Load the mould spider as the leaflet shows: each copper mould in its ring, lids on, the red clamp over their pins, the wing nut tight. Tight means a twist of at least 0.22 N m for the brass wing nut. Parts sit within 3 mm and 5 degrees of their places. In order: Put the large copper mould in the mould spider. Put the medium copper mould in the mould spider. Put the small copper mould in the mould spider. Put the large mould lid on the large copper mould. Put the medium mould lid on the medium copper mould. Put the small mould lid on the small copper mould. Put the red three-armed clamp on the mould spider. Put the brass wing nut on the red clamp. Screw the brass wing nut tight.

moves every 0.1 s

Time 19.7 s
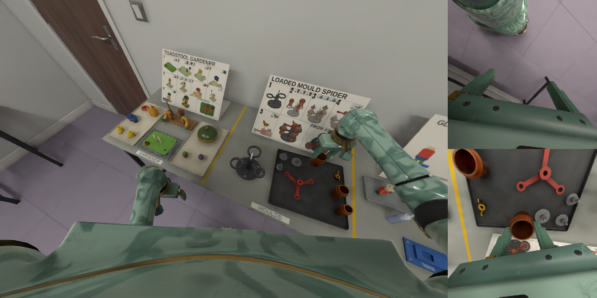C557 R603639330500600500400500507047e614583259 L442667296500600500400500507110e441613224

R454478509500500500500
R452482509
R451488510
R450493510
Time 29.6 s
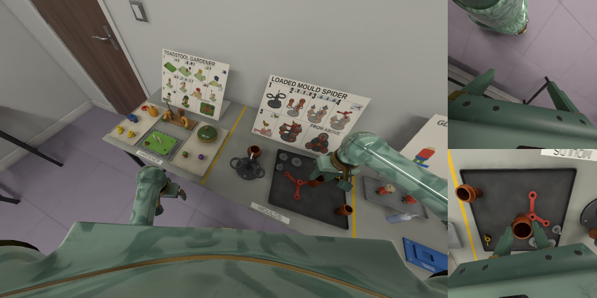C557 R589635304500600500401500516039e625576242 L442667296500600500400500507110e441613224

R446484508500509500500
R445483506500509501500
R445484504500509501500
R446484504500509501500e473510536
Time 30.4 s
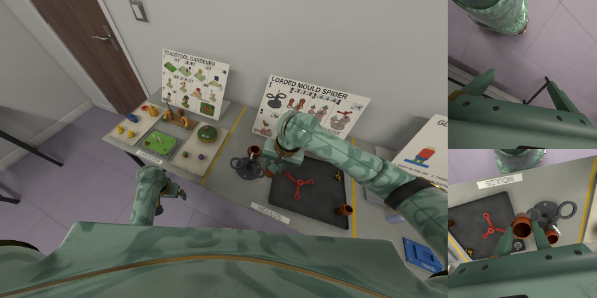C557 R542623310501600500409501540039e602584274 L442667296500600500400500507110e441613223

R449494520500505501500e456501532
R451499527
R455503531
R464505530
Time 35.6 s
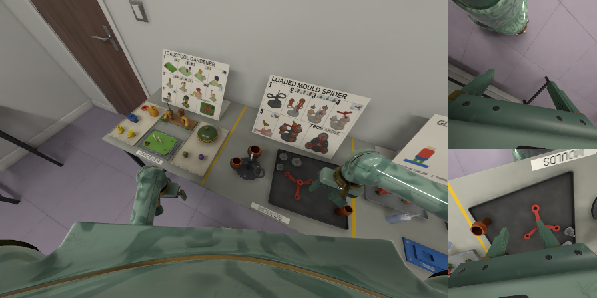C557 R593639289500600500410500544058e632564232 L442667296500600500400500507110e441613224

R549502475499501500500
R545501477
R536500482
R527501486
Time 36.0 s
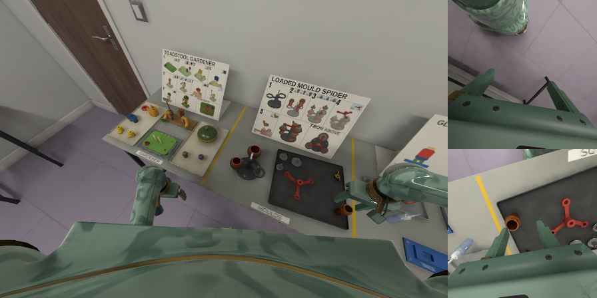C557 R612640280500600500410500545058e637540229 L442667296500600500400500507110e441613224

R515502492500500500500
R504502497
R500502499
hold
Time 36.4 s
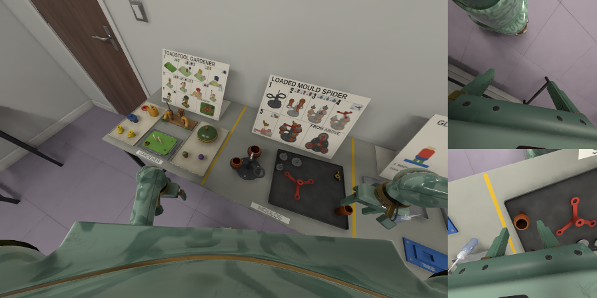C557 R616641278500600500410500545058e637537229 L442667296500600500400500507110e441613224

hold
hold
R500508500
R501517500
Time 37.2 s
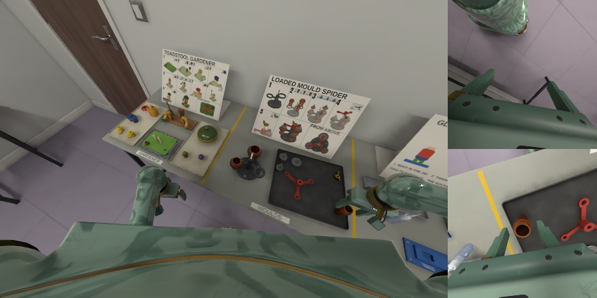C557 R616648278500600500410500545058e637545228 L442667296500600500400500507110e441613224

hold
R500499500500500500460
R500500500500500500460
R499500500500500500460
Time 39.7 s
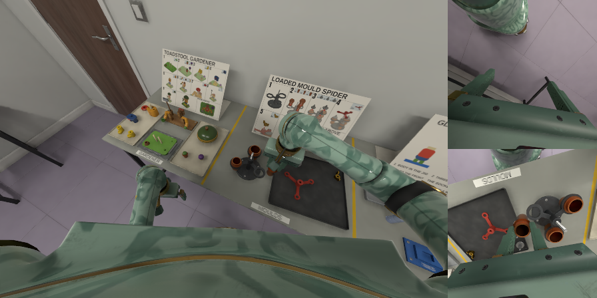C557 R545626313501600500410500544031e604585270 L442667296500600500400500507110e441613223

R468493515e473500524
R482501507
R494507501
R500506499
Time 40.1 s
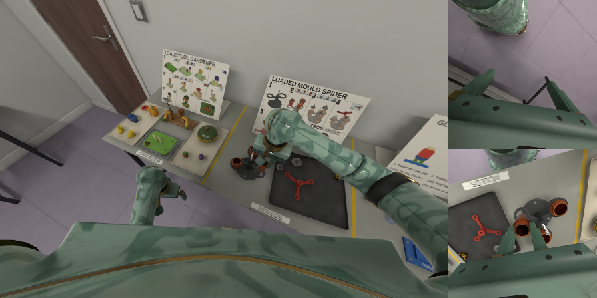C557 R539628316500600500410500544031e597586275 L442667296500600500400500507110e441613224

R501502500
hold
hold
hold
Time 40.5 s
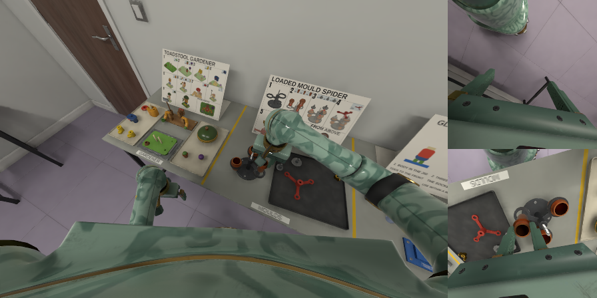C557 R539628316500600501410500544031e597587275 L442667296500600500400500507110e441613223

R500505500498500500500
R500511501497500500500
R500515501
R501517500
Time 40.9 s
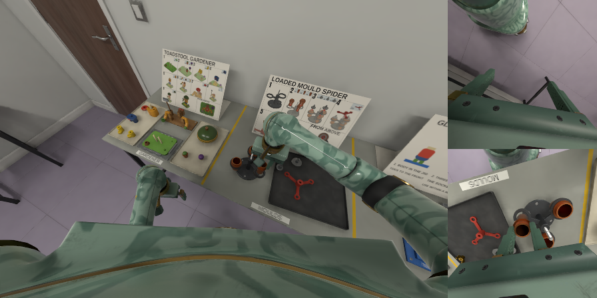C557 R539633317500600498410501544031e595588274 L442667296500600500400500507110e441613223

R501519499
R500520499e493513489
R499521500
R499520500
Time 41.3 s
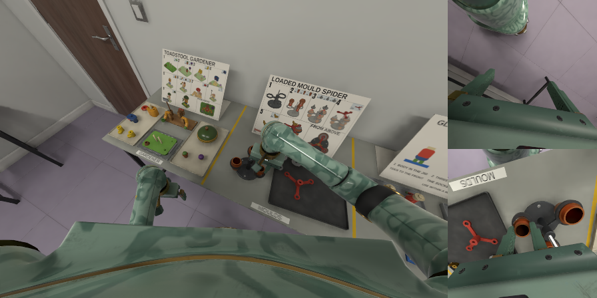C557 R539643316500600498410501544031e593593270 L442667296500600500400500507110e441613223

R500514500
R500509500
R500504500
hold
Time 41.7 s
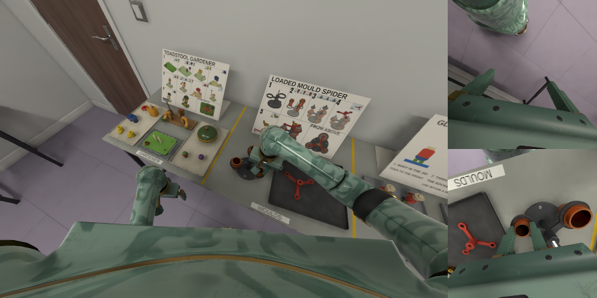C557 R539646317500600498410501544031e592595268 L442667296500600500400500507110e441613224

hold
R500500500500500500515
hold
R500499500
hold
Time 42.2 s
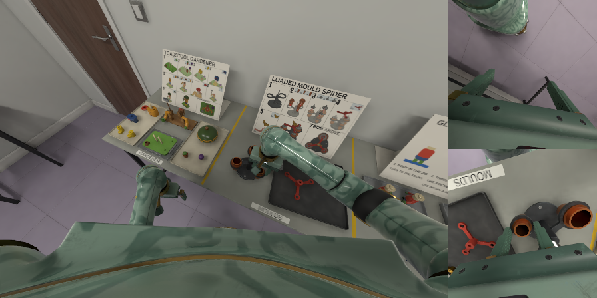C557 R539646317500600498410501544046e592595268 L442667296500600500400500507110e441613224

hold
hold
R501496500500500500496
R504490501
R513488505
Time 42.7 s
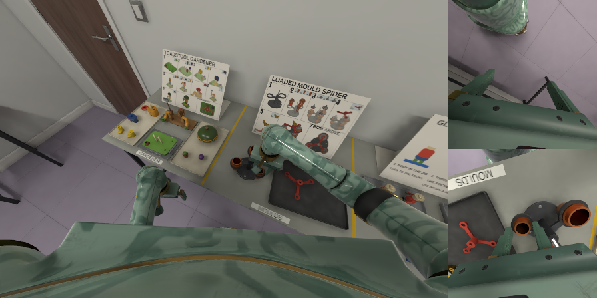C557 R540644317500600498410501544042e593594269 L442667296500600500400500507110e441613224

R527489511501500500500
R539492515
R544493518501500500500
R546495519
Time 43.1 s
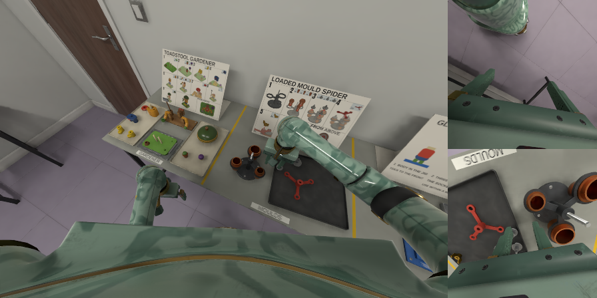C557 R554640323500600499410500544042e601590268 L442667296500600500400500507110e441613224

R546496519e516491494
R547498519e513493495
R546502518
R545507517
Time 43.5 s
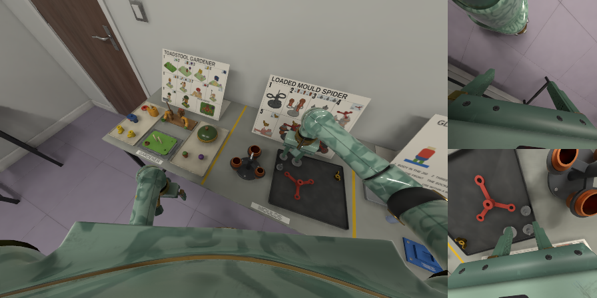C557 R574640330499600499410500544042e607586266 L442667296500600500400500507110e441613224

R542513516
R534517512
R521519507
R510516503
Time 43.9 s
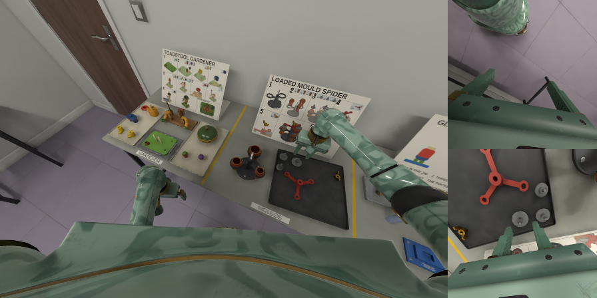C557 R589646335499600499410500544042e607585266 L442667296500600500400500507110e441613223

R503509501
R500503500
R499501500
hold
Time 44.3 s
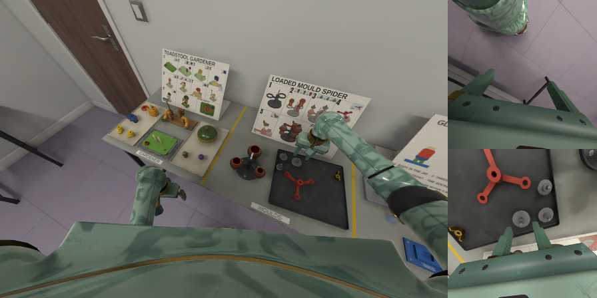C557 R590649336500600500410500544042e606586266 L442667296500600500400500507110e441613224

hold
hold
R501508499501500500500
R502516499
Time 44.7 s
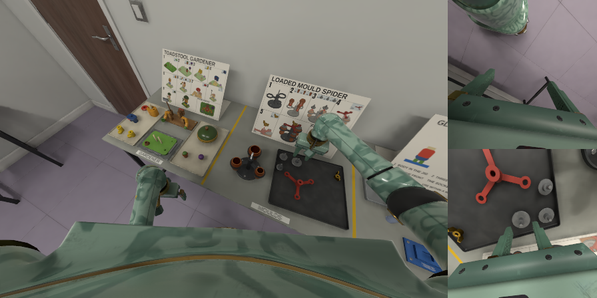C557 R590651336500600500410500544042e606587266 L442667296500600500400500507110e441613224

R501520499
R500521499
R500518499
R500512500
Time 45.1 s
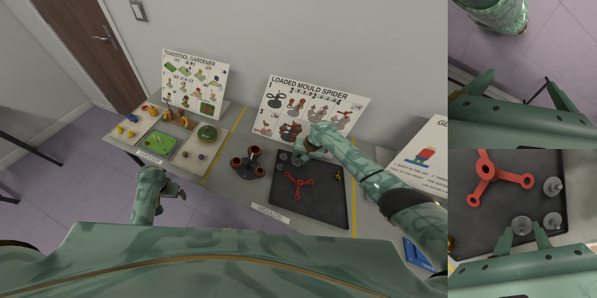C557 R590659335500600500410500544042e603589266 L442667296500600500400500507110e441613223

R500506500
hold
hold
R500499500500501500460
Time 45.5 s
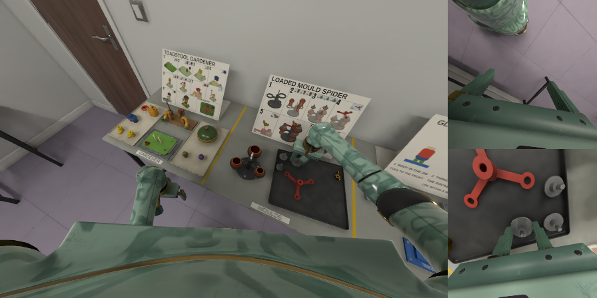C557 R590660335500600500410500544041e603590266 L442667296500600500400500507110e441613224

R500500500500501500460
R500500500500500500473
hold
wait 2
R500492500
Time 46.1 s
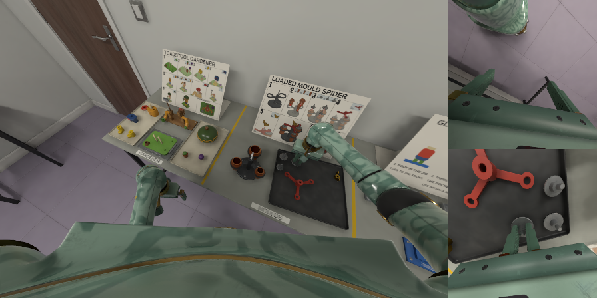C557 R590660335500600500410500544015e603590266 L442667296500600500400500507110e441613224

R498482500
R489472501
R477466502
R467467504
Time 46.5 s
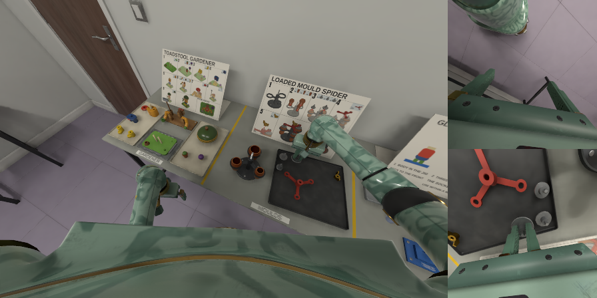C557 R585650336500600501410500545015e604587266 L442667296500600500400500507110e441613224

R459472505
R453477506
R451481506
R451483506
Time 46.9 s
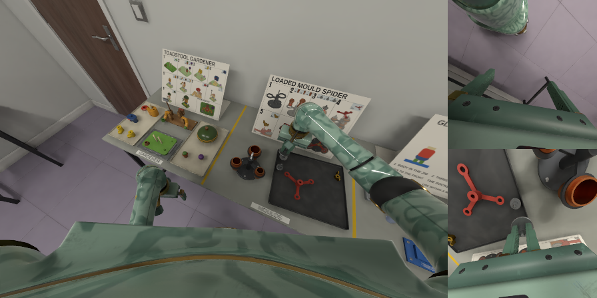C557 R567640339500600500410500545015e598587273 L442667296500600500400500507110e441613223

R451484506
R451485506
R452487505e469499518
R459490504e471500514
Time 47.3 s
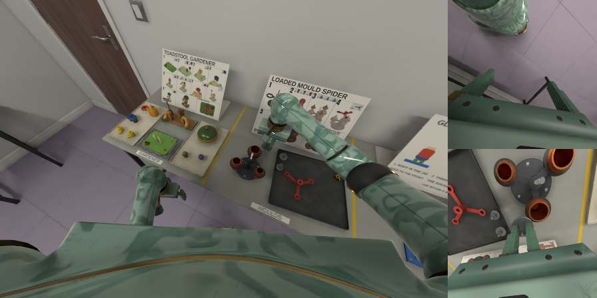C557 R546634342500600500410500544015e586586282 L442667296500600500400500507110e441613223

R468494503
R482500502
R495506501
R500506500
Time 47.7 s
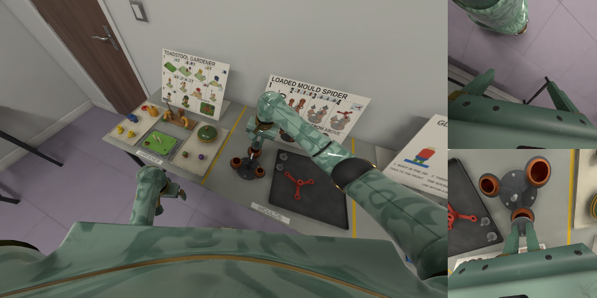C557 R538635343500600500410500544015e580586285 L442667296500600500400500507110e441613223

hold
R500500499
hold
hold
hold
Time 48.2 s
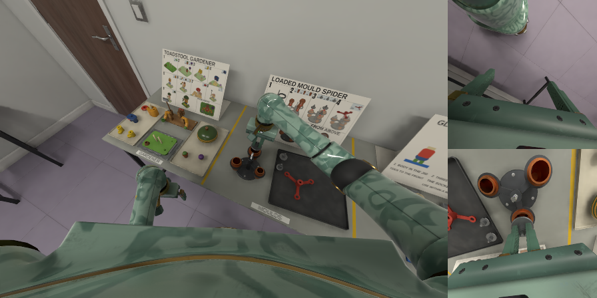C557 R538635343500600500410500544015e580587284 L442667296500600500400500507110e441613223

R499504500
R499509500500500499500
R499511499
R499510499
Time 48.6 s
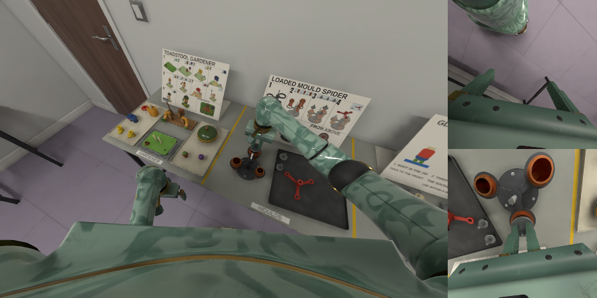C557 R537639343501600500410501544015e579588284 L442667296500600500400500507110e441613223

R500509500
R500507500
hold
hold
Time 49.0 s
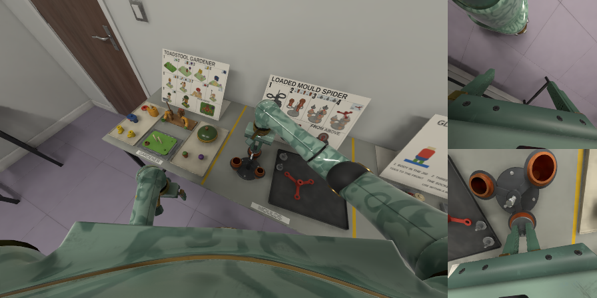C557 R537642343501600500410501544015e578589283 L442667296500600500400500507110e441613223

hold
R500500499500500500515
hold
R500499500
hold
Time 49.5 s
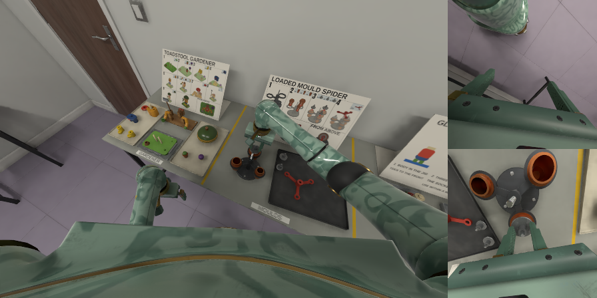C557 R537642343501600500410501544030e578589283 L442667296500600500400500507110e441613224

hold
hold
R500494499
R500486499
R507478500500500500512
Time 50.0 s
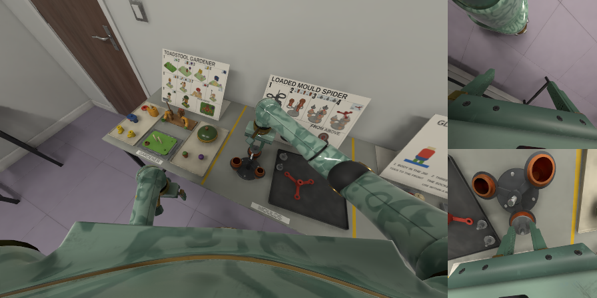C557 R537639343501600500410501544030e579588284 L442667296500600500400500507110e441613223

R517475501
R531478501
R545486501
R551500501
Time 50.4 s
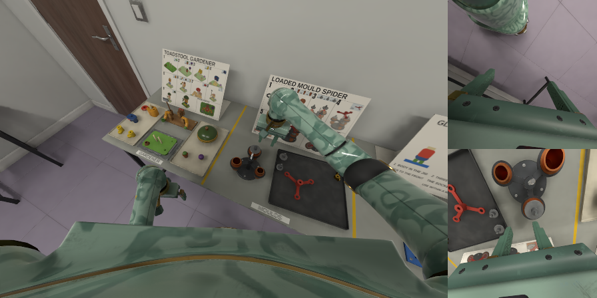C557 R550630343501600500410500544042e589584283 L442667296500600500400500507110e441613224

R551515501499500501500
R548526501
R544531500500500500500
R536531500
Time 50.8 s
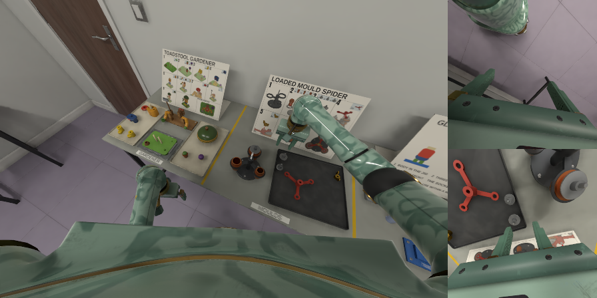C557 R570640343500600499410500544042e597585276 L442667296500600500400500507110e441613223

R522527500
R510520500
R502511500
R500504500
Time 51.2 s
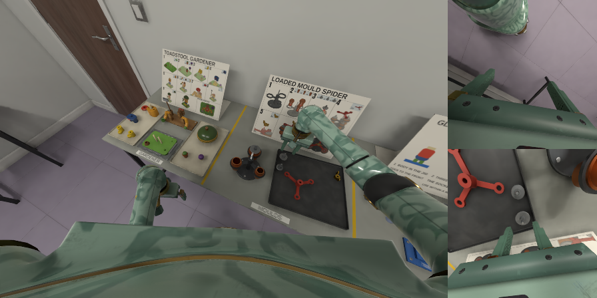C557 R576649343500600500410500544042e597587274 L442667296500600500400500507110e441613223

R500501500
R500500500
hold
hold
R499508499
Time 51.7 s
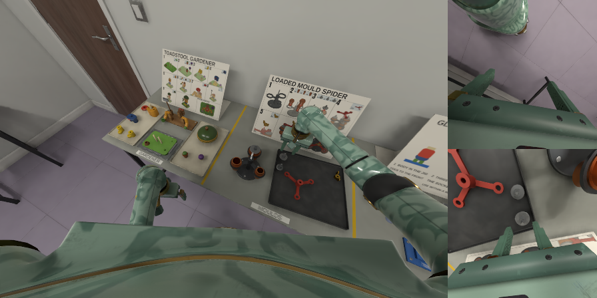C557 R576649343500600500410500544042e597587274 L442667296500600500400500507110e441613224

R499516499
R499520500
R500521500
R500518500
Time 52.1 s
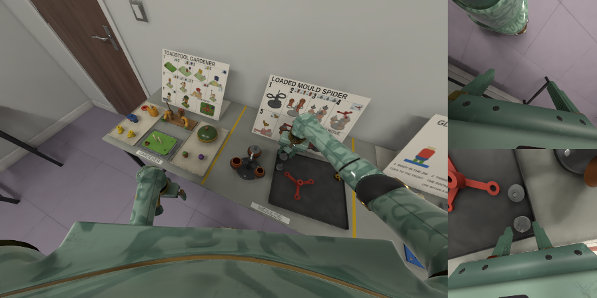C557 R576658343500600499410500544042e594589274 L442667296500600500400500507110e441613223

R500512500501500500500
R500506500
hold
hold
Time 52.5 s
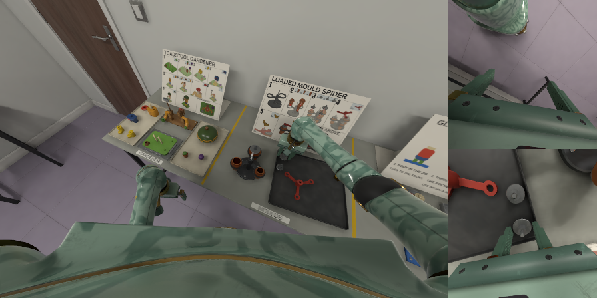C557 R576661343500600500410500544042e593590274 L442667296500600500400500507110e441613224

R500499500500500500460
R500500500500500500460
R500500500500500500475
hold
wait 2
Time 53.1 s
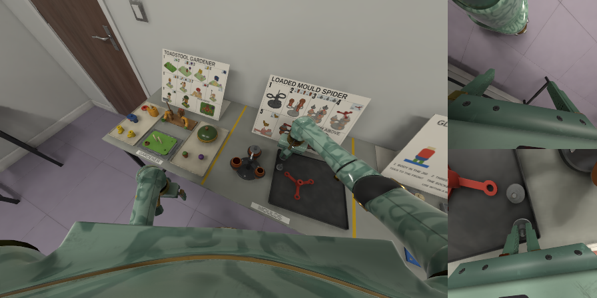C557 R576661343500600500410500544015e593590274 L442667296500600500400500507110e441613224

R499492499
R497483499
R486474498
R474469497
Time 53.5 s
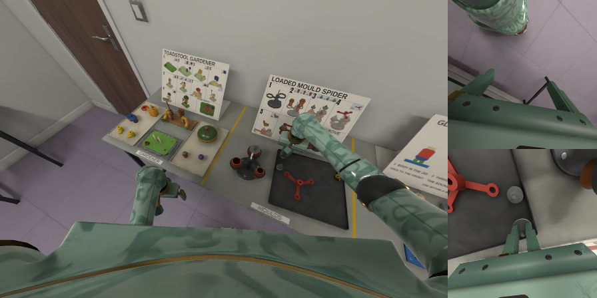C557 R574655343500600501410500544015e594589274 L442667296500600500400500507110e441613223

R466466496
R463464496
R462464496
R462464495
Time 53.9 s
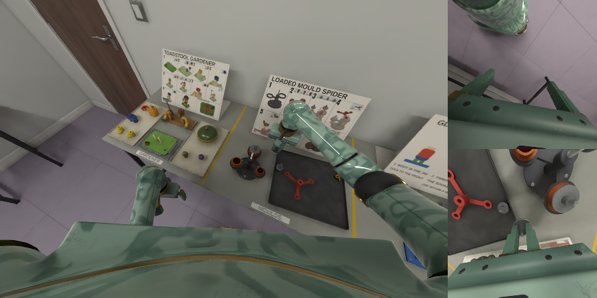C557 R559640341500600501410500544015e592588277 L442667296500600500400500507110e441613224

R461465494e486494514
R460466493
R458470491
R457474488
